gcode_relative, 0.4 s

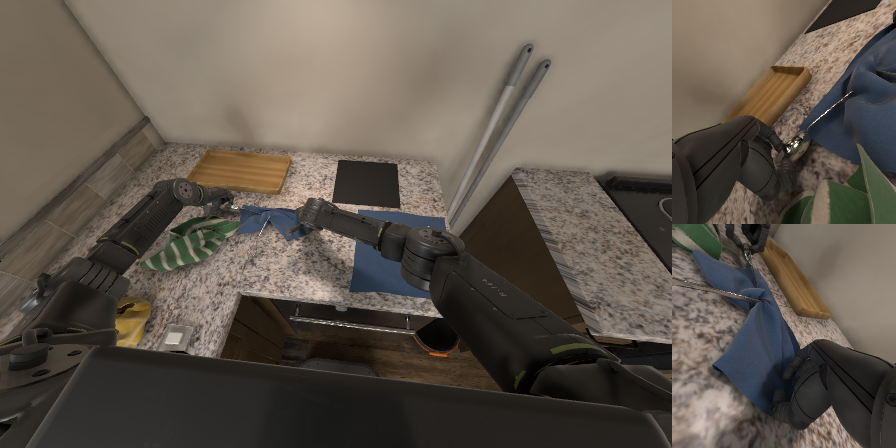R 548 159 912, 0 0 -100, 85 52 0, 6, tips 14 26 91, 15 53 92, 5 36 62, -8 34 55, -18 33 50. L 581 432 937, 0 -1 -100, -97 24 0, 0, tips 16 -33 91, 17 -45 91, 6 -38 53, -8 -36 47, -18 -35 43. Base. Head 6 54. Camera 126 10 1540, 58 6 -81, 10 -100 0

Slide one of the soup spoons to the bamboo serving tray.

T1 G91 G1 X0.0 Y0.0 Z0.0 A0.0 B0.0 C0.0 S7.7
T1 M100 (index) -1.0 0.9 0.3
T2 G91 G1 X3.9 Y8.8 Z0.4 A0.0 B-1.0 C0.5 S0.0
